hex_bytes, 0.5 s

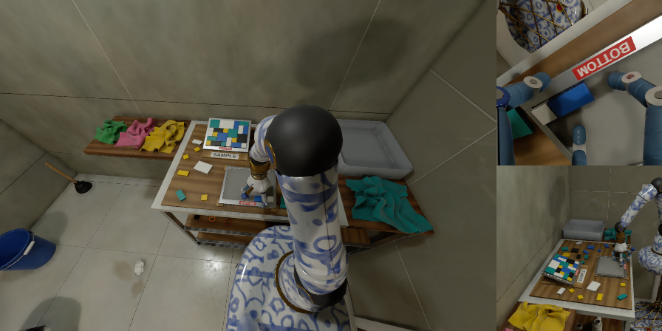R 42 660 326, 1 99 -13, -40 12 91, 80, tips 0 -45 146, 38 22 146, -47 27 144. Base. Head 6 53. Camera 703, 0 80 60, 100 0 0

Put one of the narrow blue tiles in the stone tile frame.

7EA7FF72D7FB7FB80E71380080080080080080086B7BF827800800800800800
